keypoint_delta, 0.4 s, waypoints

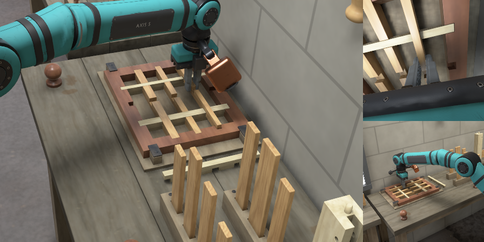R 76 922 1293, -1 100 0, 93 1 36, 11. Camera 1662, 3 63 78, 100 -5 0

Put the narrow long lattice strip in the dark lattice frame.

R500513500510500503489500495
